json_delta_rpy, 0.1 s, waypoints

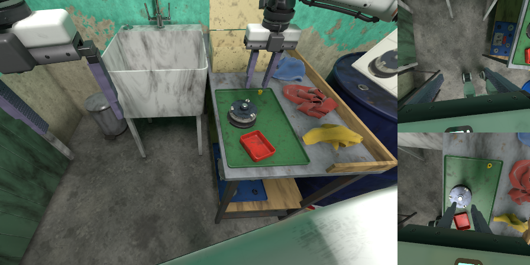R 537 -333 168, -1 1 -100, -28 -96 -1, 46. L 419 135 259, 0 0 -100, 0 -100 0, 128. Camera 143 -21 490, 60 -18 -78, -28 -96 0

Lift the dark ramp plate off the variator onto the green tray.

{"right": {"position": {"x": 13.2, "y": -7.4, "z": -19.8}, "rotation": {"roll": -0.3, "pitch": -0.8, "yaw": -0.4}}, "left": {"position": {"x": -0.3, "y": 0.0, "z": 0.1}, "rotation": {"roll": 0.0, "pitch": 0.1, "yaw": 0.0}}}
